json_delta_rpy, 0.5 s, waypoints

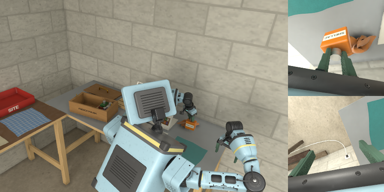R 411 -329 193, 0 0 -100, 1 100 0, 110. L 629 62 157, 33 -10 -94, 31 95 1, 26. Base. Camera -715 -671 1137, 64 60 -48, 70 -71 6

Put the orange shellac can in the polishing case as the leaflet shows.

{"right": {"position": {"x": -0.2, "y": -0.1, "z": 0.0}}, "left": {"position": {"x": -149.3, "y": 114.4, "z": 40.6}, "rotation": {"roll": -0.2, "pitch": -0.3, "yaw": 20.5}, "grip": 0.00}, "base": {"forward": 0.0, "left": 0.1, "turn_left": 0.0}}
